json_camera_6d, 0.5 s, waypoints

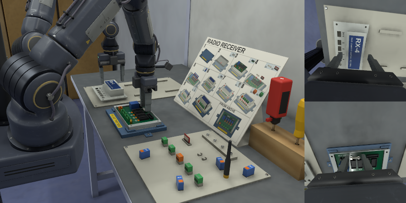R -25 15 1049, -1 93 37, 37 35 -86, 39. L -178 -98 1272, 0 93 37, 92 -14 36, 80. Base. Camera 443, 0 -93 -37
{"right": {"position": [-0.025, 0.015, 1.049], "rotation": [0.927, -0.134, 0.350, 0.375, 0.345, -0.861], "gripper": 0.039}, "left": {"position": [-0.178, -0.098, 1.272], "rotation": [-0.381, -0.339, 0.860, 0.924, -0.137, 0.356], "gripper": 0.080}, "base": [0.000, 0.000, 0.000]}

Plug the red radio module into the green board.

{"right": {"position": [0.032, 0.010, 0.956], "rotation": [0.483, -0.319, 0.815, 0.876, 0.183, -0.447], "gripper": 0.020}, "left": {"position": [-0.178, -0.098, 1.272], "rotation": [-0.381, -0.340, 0.860, 0.925, -0.137, 0.356], "gripper": 0.080}, "base": [0.000, 0.000, 0.000]}
